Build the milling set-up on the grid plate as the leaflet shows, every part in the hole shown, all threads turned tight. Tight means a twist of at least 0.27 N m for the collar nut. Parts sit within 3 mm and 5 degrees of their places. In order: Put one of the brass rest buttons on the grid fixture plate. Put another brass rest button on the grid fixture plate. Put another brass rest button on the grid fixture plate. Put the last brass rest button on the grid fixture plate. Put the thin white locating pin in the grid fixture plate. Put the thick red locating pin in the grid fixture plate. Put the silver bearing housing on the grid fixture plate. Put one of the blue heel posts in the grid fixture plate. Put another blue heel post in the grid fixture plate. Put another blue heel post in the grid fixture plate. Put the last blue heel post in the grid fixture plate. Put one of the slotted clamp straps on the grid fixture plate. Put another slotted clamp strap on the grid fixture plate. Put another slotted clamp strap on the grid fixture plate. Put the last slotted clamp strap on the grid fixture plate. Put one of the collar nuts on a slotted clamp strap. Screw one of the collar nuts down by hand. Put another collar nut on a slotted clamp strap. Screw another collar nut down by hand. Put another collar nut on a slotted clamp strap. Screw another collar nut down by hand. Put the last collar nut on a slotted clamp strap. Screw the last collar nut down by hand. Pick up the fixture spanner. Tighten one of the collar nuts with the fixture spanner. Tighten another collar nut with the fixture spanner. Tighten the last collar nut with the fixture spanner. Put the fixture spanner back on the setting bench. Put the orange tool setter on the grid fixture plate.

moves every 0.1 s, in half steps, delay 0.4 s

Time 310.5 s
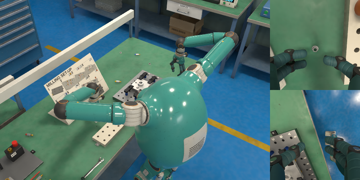C541 R572792623500600500564500423042t500470646i512528646m488529647e639712599 L435820543500600501575500434030t500524630i512477630m488477630e410737477

hold
hold
hold
hold
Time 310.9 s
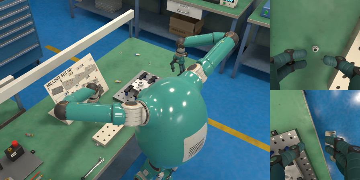C541 R572792623500600500564500423042t500470646i512528646m488529647e639712599 L435821543500600500593500463030t500524630i512477630m488477630e410738476

hold
L502500499
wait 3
L499522498500494500500
L497544499500490500500
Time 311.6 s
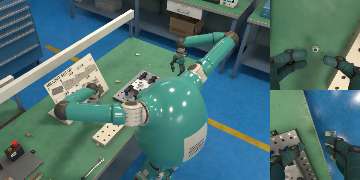C541 R572792623500600500564500423042t500470646i512528646m488529647e639712599 L435821543500600500593500464030t500524630i512477630m488477630e410738476

L499548498499492498500
L500538500500496500500e501514509
L500520500
hold
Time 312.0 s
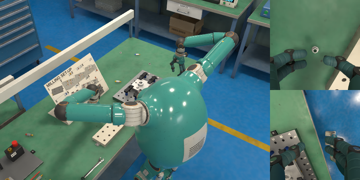C541 R572792623500600500564500423042t500470646i512528646m488529647e639712599 L435824543500600500594500467030t500524630i512477630m488477630e410739476

L500500500
hold
hold
L500502500
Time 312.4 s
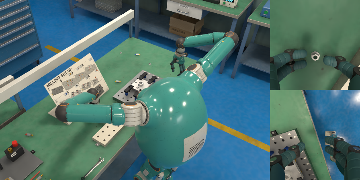C541 R572792623500600500564500423042t500470646i512528646m488529647e639712599 L435830543500600500595500470030t500524630i512477630m488477630e410743478

L502506499
L502506499
L500506500
hold
L500504500
L500504500
